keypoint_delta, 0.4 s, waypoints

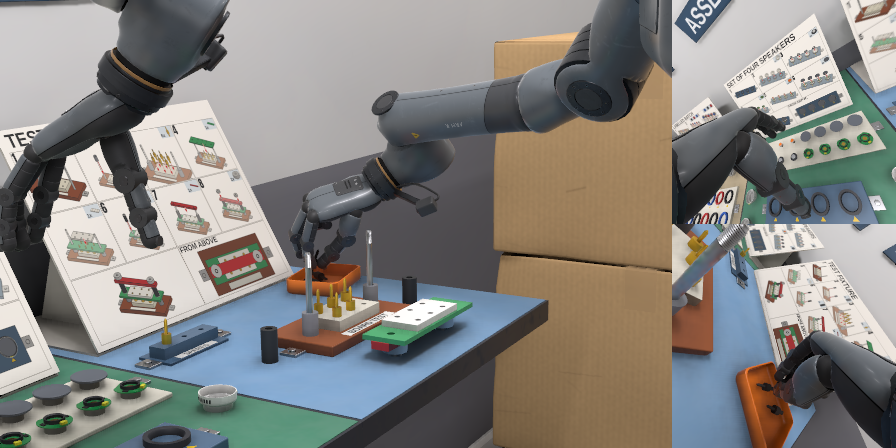R -38 373 1542, -31 90 30, -93 -23 -27, 2, tips 17 36 123, 24 54 124, 6 56 124, -14 42 56. L -227 203 962, 0 100 0, 98 0 -22, 96, tips 17 13 122, 29 -106 123, 6 -107 125, -18 -107 121. Camera 419, -1 20 98, 100 3 0

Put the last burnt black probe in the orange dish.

R500514499496499499504502502t500506498i500499499m500494498r500500500 L500500500500500500500500499
